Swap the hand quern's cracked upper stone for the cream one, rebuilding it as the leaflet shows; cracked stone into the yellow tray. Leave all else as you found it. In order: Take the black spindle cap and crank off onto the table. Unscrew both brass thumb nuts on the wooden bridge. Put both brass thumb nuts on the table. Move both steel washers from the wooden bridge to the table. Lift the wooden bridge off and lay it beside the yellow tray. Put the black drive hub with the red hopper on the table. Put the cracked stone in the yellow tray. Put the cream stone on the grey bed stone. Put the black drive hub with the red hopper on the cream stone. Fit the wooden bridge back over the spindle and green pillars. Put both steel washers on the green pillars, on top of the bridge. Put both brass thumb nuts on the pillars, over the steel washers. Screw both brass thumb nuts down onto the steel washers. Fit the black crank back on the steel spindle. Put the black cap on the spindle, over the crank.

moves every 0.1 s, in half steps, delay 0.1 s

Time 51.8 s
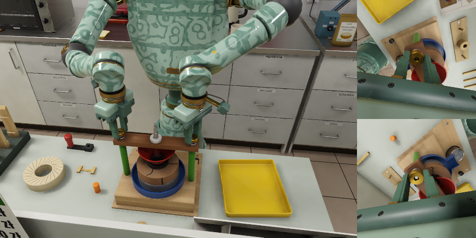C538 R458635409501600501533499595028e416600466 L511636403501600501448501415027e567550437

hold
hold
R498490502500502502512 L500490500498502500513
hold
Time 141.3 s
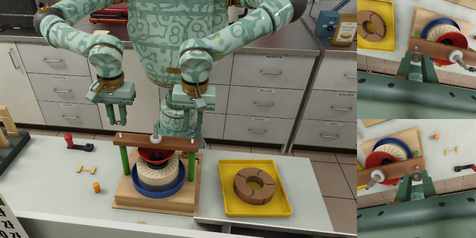C538 R457627409500600499401500512022e404571459 L511628403500600500401500512022e570551437

R498532502 L500532498
R500522502 L500522500
R500514502 L500514502
R500510502 L500510502
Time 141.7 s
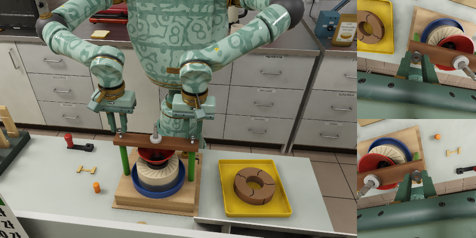C538 R457632409500600500401500512022e404574460 L511634402500600500401500512022e570554437

R500510502 L500510502
R500512502 L500512502
R500516500 L500518500
R500520500 L500522500
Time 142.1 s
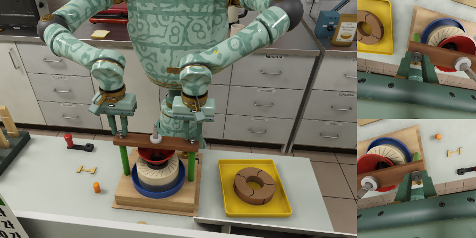C538 R457635409500600499401500512022e404576460 L511637403500600500401500512022e569556436

R500518500 L500518500
R500510502
L502502500
hold
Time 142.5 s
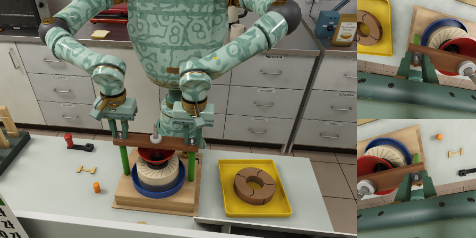C538 R457638409500600499401500512022e405577460 L511640402500600500401500512022e569558436

hold
R500502500500500500511 L500502500500500500511
hold
hold
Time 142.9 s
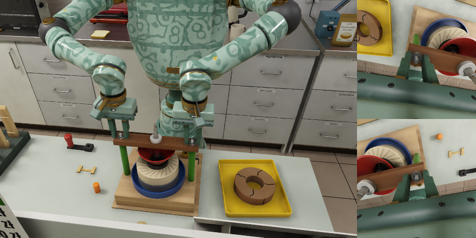C538 R458638409500600499401500512033e405577460 L511640402500600500401500512033e569558436

hold
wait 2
R498494500 L502492500
R498478500 L502476502
R501460506500496500500 L501464512
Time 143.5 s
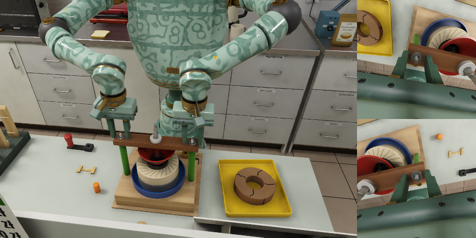C538 R457637409500600499401500512033e405576460 L511638402500600500401500512033e569557436

R504450516500492500500 L502464532
R508468531500478500500 L500492552
R514508549500458500500 L500538564
R518546562502442502508 L497574573502500500508
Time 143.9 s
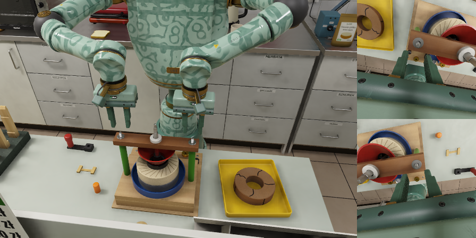C538 R459631415500600499400500495033e401574461 L512637412500600500401500512033e573554437

R520566568502436502500 L496586571
R520574568500434500500 L494588567500500500500
R520578566500434500500e497566527 L494590565
R517582560502434500500 L491592561
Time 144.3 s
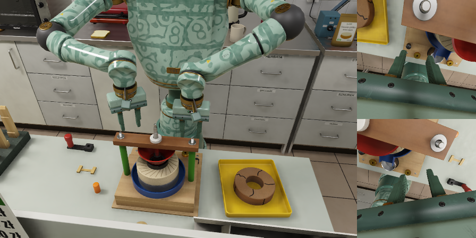C538 R463647429500600499414500449041e400586466 L510656426500600500401500512041e571564437

R517588554502436500500 L493594557
R514590549500436500500 L493594555
R514590547500434500500 L492592553e473560509
R512590547500434502500 L494580547
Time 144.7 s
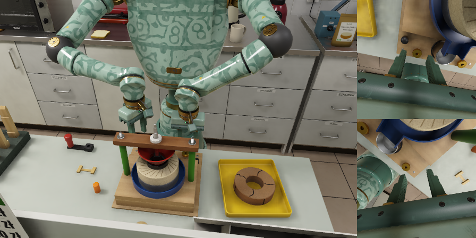C538 R466666440500600500447500415041e402599472 L509676438501600500401501512041e566578438

R511588545500438500500 L494558537
R511576539500446500500 L497536523
R510554529500460500500
R506532517498476500500
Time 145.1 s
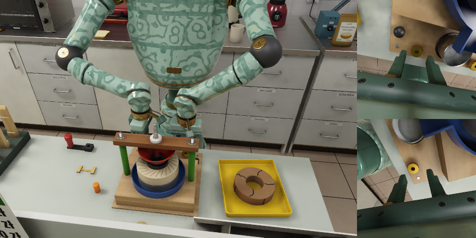C538 R469682448500600500484500401041e405607477 L508685444500600500401500512041e563584440

R501514508498490500500
L500500500
hold
hold
hold
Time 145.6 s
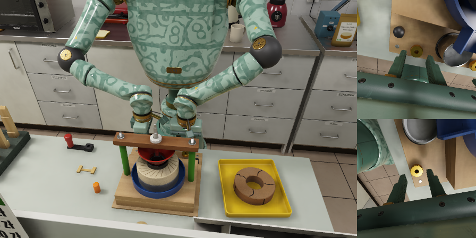C538 R469684449500600500488500401041e405608477 L508685443500600500401500512041e563584440

R498512500 L500512500
R498526498 L500526500498500502500
R500532500502500500500 L500532500
R500530500 L502530500500500500500
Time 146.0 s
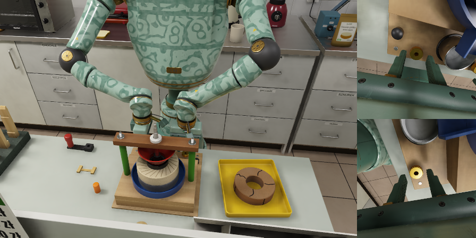C538 R468688448500600500488500401041e406610478 L508689443500600500401500512041e563587441

R500524500 L500524502
R500516502 L500518500
R500508502
L500502502
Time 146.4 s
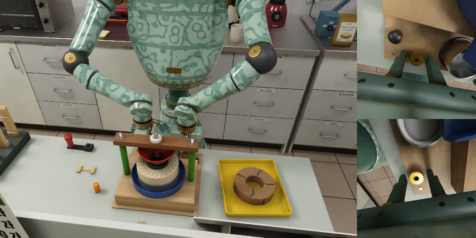C538 R468692448500600501488501401041e408611479 L508694443500600500401500512041e562590442

hold
hold
R500498500500500500460 L500500500500500500460
hold
hold
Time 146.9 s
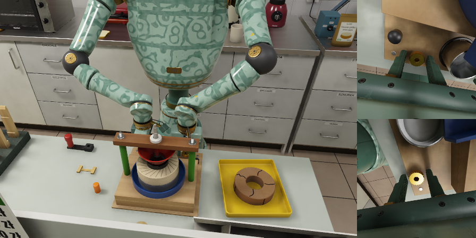C538 R468692448500600501488501401028e408611479 L508694443500600500401500512027e562590442

hold
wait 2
R500486500 L500486500
R500470500 L500468500
R500446500 L500446500
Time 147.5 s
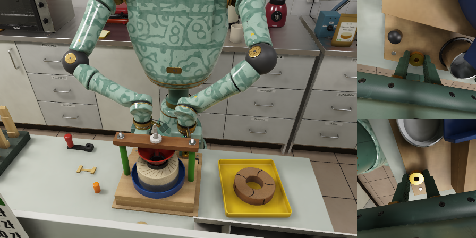C538 R468690448500600500488500401028e406610478 L508692443500600500401500512027e563588441

R500428498500498500500 L502428498500498500500
R497424490500478500500 L501414488500488500500
R494428483500456500500 L501408478500476500500
R493434475500436500500 L504406465502464500500e516428486
